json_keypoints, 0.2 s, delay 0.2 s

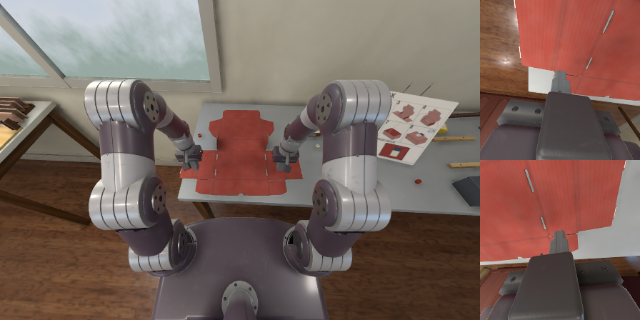R 394 -174 71, 0 5 -100, -1 -100 -5, 0. L 395 197 71, -4 -6 -100, 0 -100 6, 0. Base. Head 0 57. Camera 12 0 717, 54 0 -84, 0 -100 0
{"right": {"points": [394.0, -180.6, 190.3, 394.2, -164.2, 71.1, 394.1, -184.1, 70.0]}, "left": {"points": [399.5, 203.9, 191.1, 394.6, 187.2, 71.9, 394.5, 207.1, 70.8]}, "base": [0.0, 0.0, 0.000], "head": [0.001, 0.995]}

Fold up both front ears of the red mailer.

{"right": {"points": [339.6, -183.9, 171.8, 338.6, -173.8, 51.8, 338.5, -193.8, 51.7]}, "left": {"points": [348.7, 224.9, 172.4, 339.6, 215.0, 52.8, 339.6, 235.0, 52.8]}}
